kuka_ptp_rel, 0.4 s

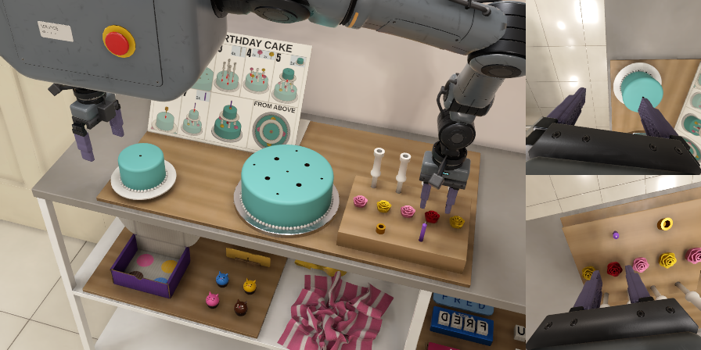R joints 46 72 -95 81 -42 -6 98, 320 -539 117, 0 0 -100, 2 100 0, 43. L joints 55 54 -106 124 -58 -40 48, 229 215 185, -1 -5 -100, 98 -22 0, 94. Torso joints 729. Base. Camera -750 -444 1054, 73 21 -65, 28 -96 1

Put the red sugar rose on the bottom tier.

R: PTP_REL {A1 -2.12, A2 -3.41, A3 -0.31, A4 -4.75, A5 2.42, A6 0.99, A7 -0.81}
